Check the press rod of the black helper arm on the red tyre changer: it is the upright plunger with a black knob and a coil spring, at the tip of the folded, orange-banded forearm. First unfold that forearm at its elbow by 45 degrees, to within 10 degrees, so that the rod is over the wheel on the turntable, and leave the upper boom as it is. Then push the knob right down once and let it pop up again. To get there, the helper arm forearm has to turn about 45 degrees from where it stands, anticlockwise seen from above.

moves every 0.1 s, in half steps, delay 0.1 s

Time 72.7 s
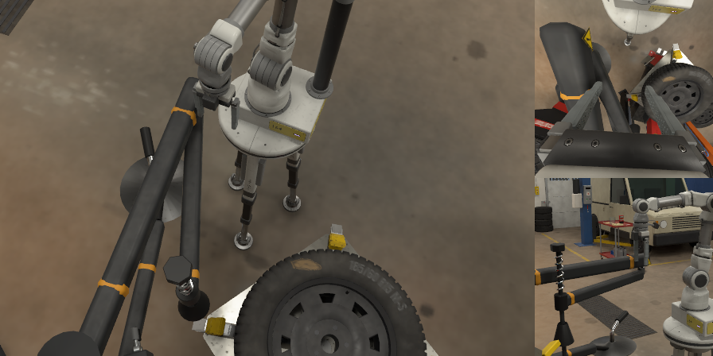C566 R486762408500600500593500463080e530697481

hold
R497502488498498500500
R496504472496496500500
R490506449494492500500
R487508425490488503500
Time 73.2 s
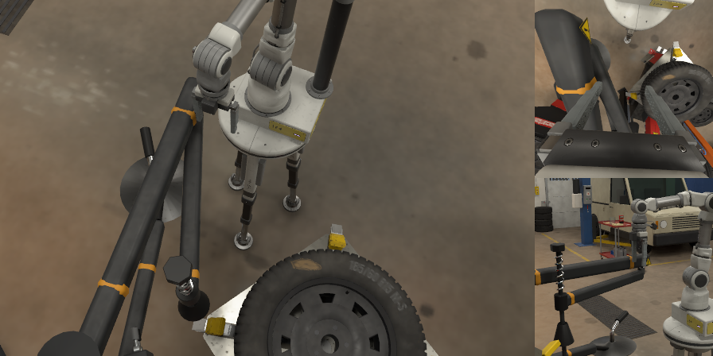C566 R485763402500600497594499466080e528697478

R481512405488486503500
R480514393486486503500
R480514389484484503500
R480512389484484503500
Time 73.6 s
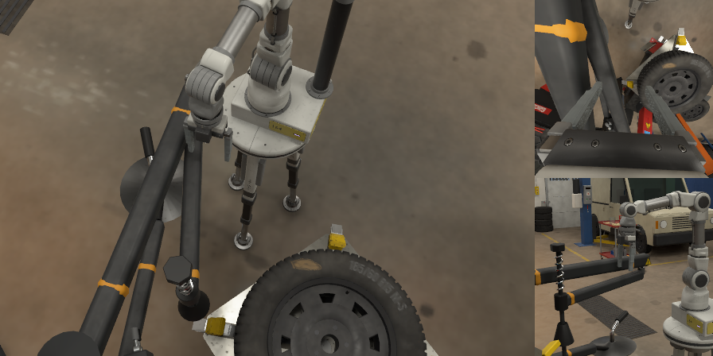C566 R481766379499599488597498477080e520696464

R478512389484484503500
R478514389484484503500
R480514389484484503500
R480512389484482503500
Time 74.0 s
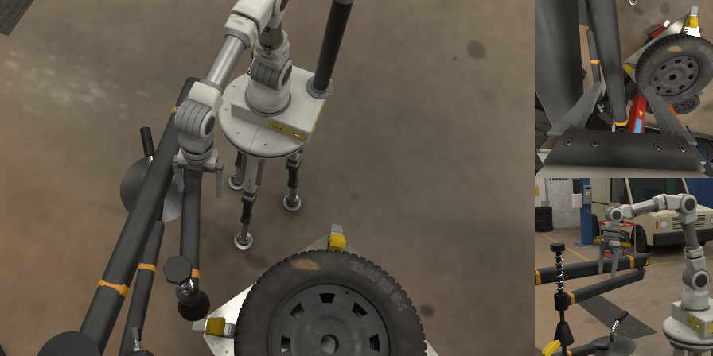C566 R476769355499597477599498489080e512699447

R480512395484484503500
R483510401486486501500
R486508419488488501500
R488506443490492503500
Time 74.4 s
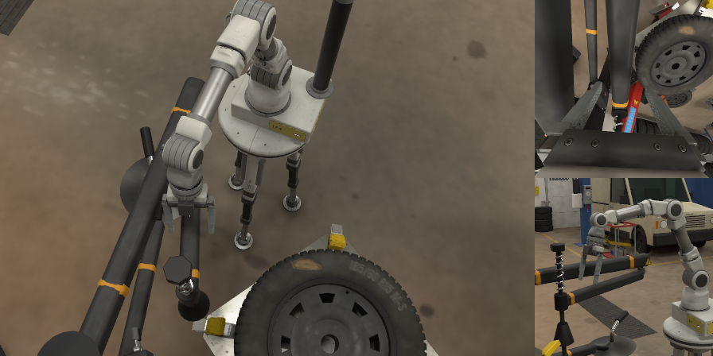C566 R473771334501595469600499501080e505705433

R494502468494496502500
hold
hold
R498500502498500500500
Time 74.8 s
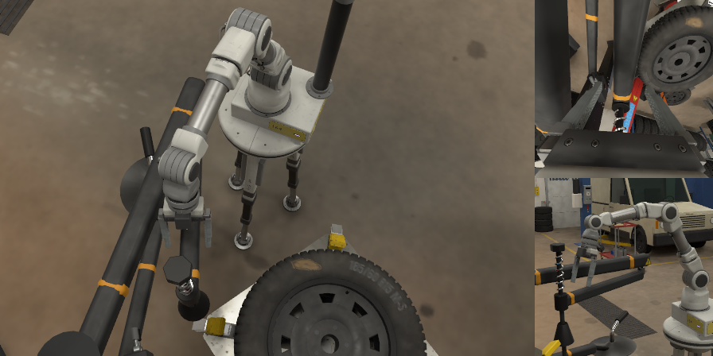C566 R472772330501594466600500502080e504706430

hold
hold
R500508498
R500524494
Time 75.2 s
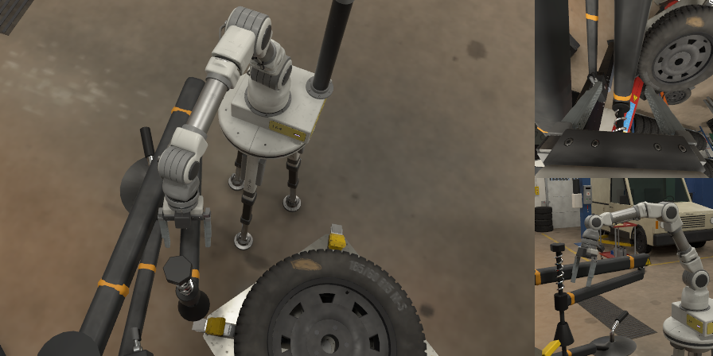C566 R472772330501594466600500503080e504706431

R499546488
R499562484
R499562486
R501548490
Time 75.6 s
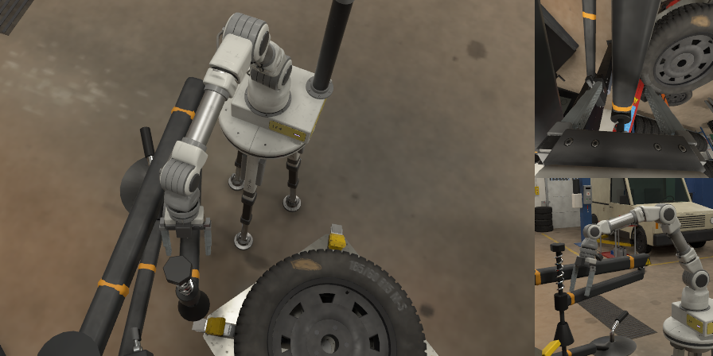C566 R472784327501594466600500503080e502708427

R502528494
R500512498
hold
R500500500500500500460
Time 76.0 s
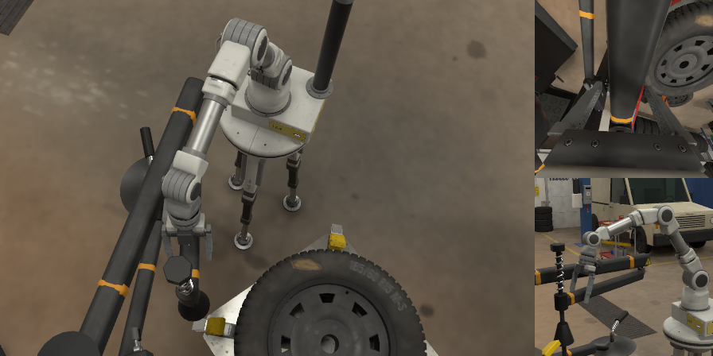C566 R472788326501594466600500503080e501709426

R500498500500500500460
R500500500500500500460
R500500500500500500460
R500500500500500500460
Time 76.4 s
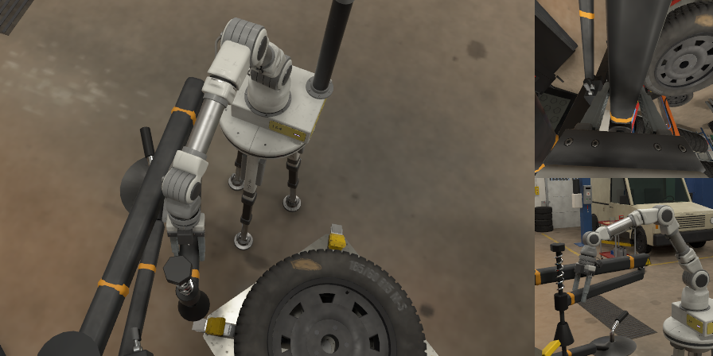C566 R472788326501594466600500503046e501709426

R498500500500500500490
R498500500500500500490
R506500500500498500490
R522500500500494500500
R548500503500486500500
R573500507500480500500
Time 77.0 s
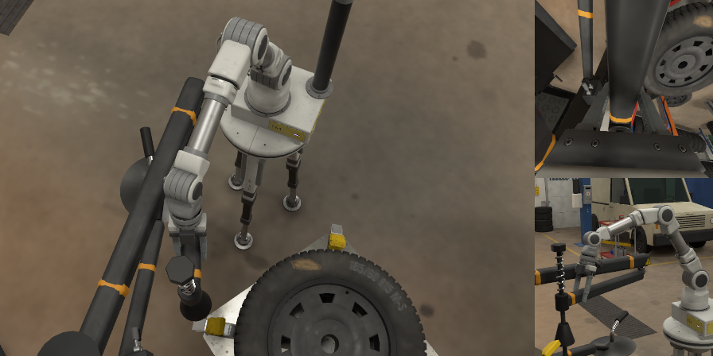C566 R476788326502594466600500507046e503708427

R589500512500474500500
R599500517500472500500
R608500524502470500500
R606500530502470500500
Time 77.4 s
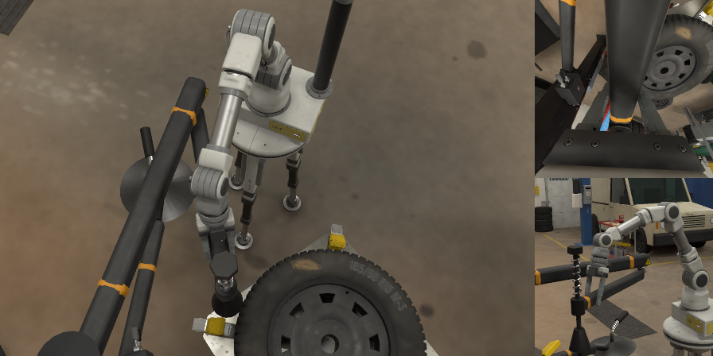C566 R496788330509594466597500526046e508705431

R605500537502470500500
R601500543502470500500
R598500547502470500500
R594500551502470500500
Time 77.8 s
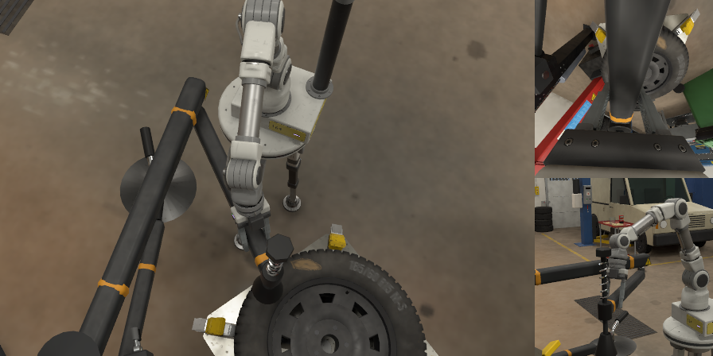C566 R517788338516594469588500547046e513701439

R588500556502470500500
R585500560502470500500
R577500561502472500500
R566500557502476502500
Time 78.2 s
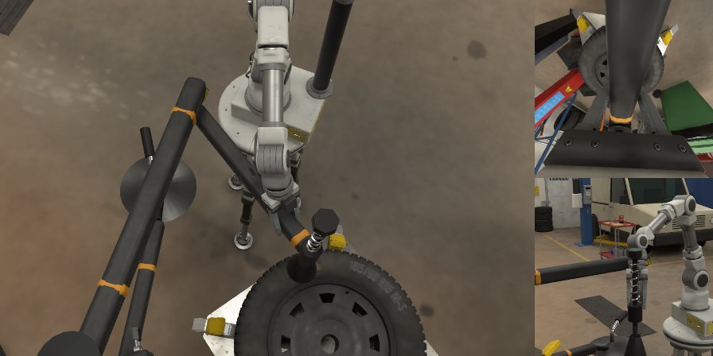C566 R536788351523594473576500565046e518698448

R549500547502480502500
R537500535502486502500
R522500523502492502500
hold
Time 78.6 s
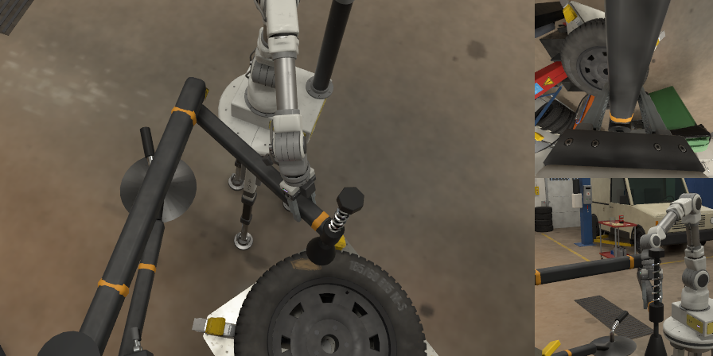C566 R544788358525594476569500573046e520697453

hold
hold
R500500500500500500526
hold
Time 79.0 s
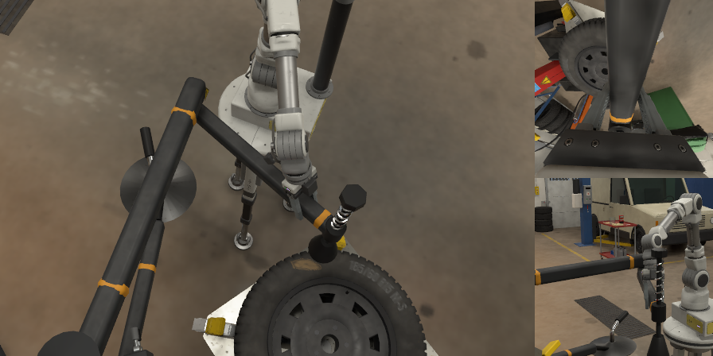C566 R544788359526594476568500573054e520697453

R498500498
hold
R498496500
R500478500
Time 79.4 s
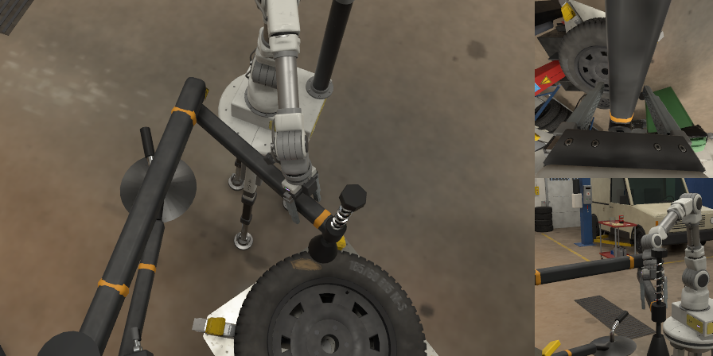C566 R544788359525594476568500573072e520697453

R500456500
R500430500
R498410500
R500400498498500500500
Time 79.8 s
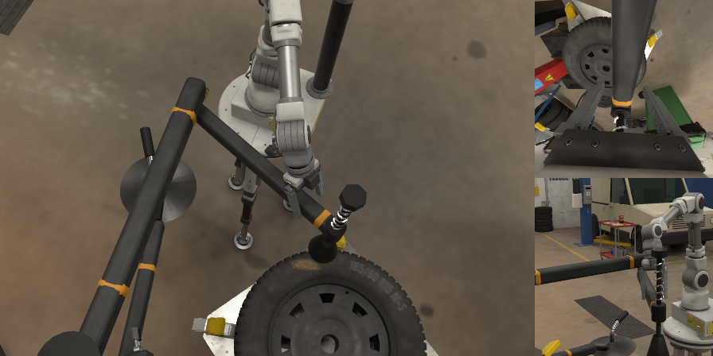C566 R544773359525594476568500573072e522696457

R500396498496500498460
R502396498496502498460
R502396498496502498460
R504398496494500498460
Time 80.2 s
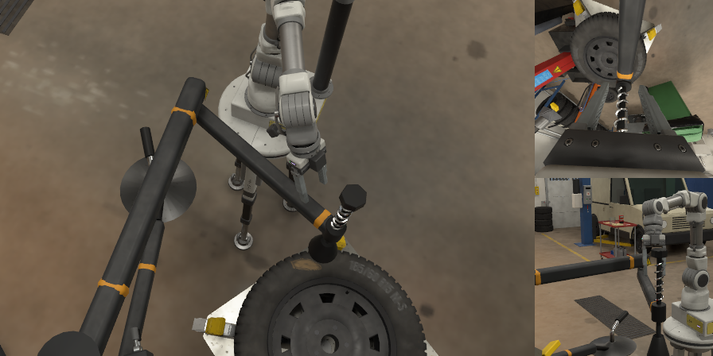C566 R544750358526593473569502572041e523696461

R504398494494500498460
R508398493496502498500
R513400487496502498500
R526406476494500498500
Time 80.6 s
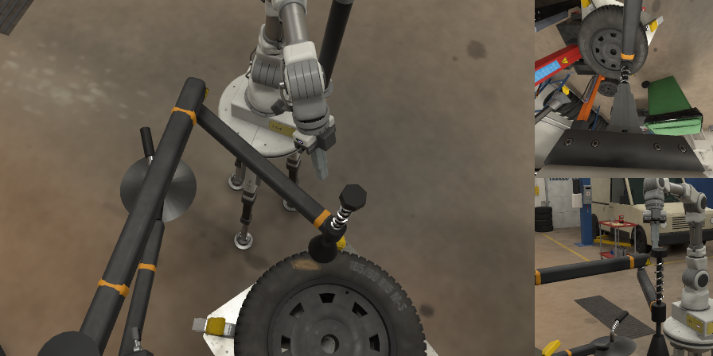C566 R546727357526591469570504571000e522697457

R537422463494500498500
R549458452
R555496450498500498500
R547524459
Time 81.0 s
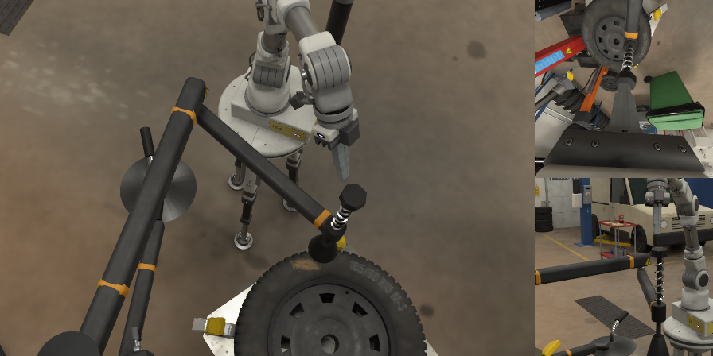C566 R556717347527590466570506571000e521700442

R532542472
R517552485
R508560493
R502570498
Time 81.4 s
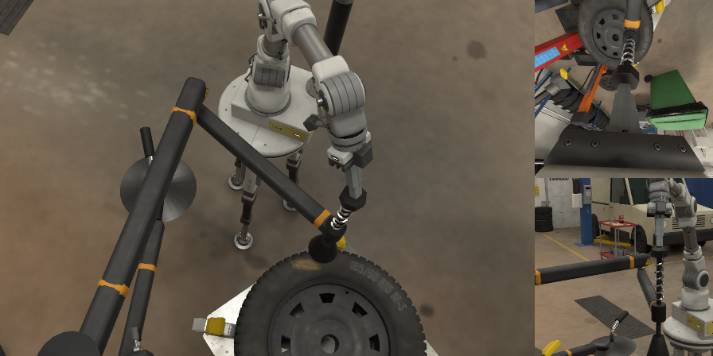C566 R560727343527590466570506571000e522699443

R500582500
R500590500
R500592500
R500584500
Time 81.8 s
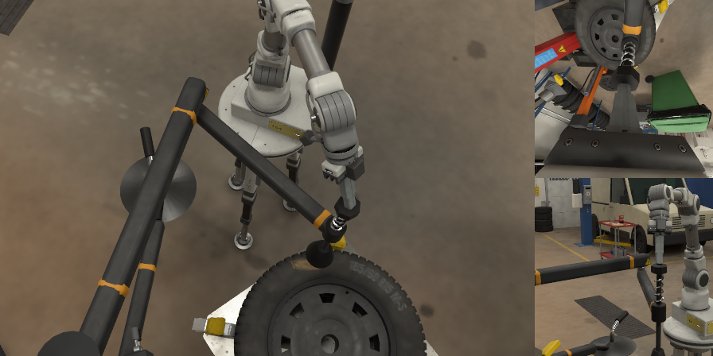C566 R560743343528589464570507571000e522698448

R500574500
R500562500
R500548500
R500538500
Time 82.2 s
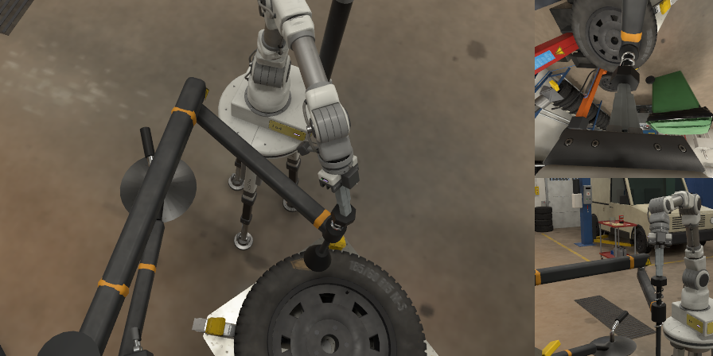C566 R560750343528589463570507571000e522698449

hold
hold
R500516500
R500494500
R500462500
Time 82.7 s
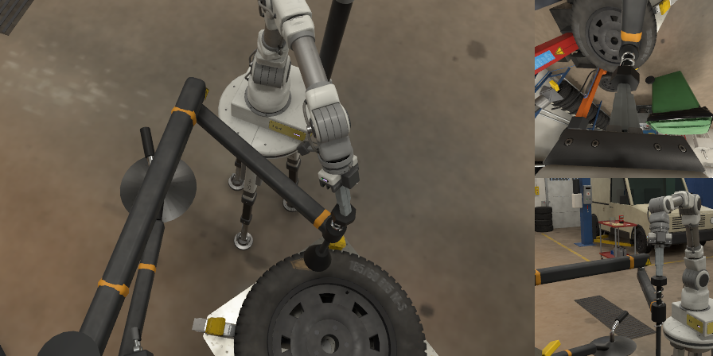C566 R560748343528589464570507571000e522698449

R500438500
R500420500
R500414502
R497414514
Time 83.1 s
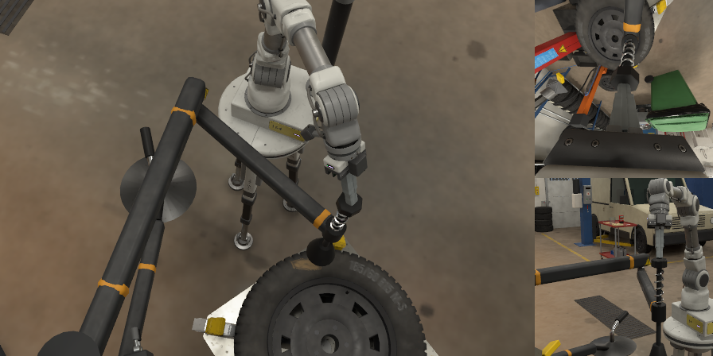C566 R560729344527590466570506571000e522699444

R492418533500500500540
R484432559500500500540
R478452582500500500540
R475468592500500500540
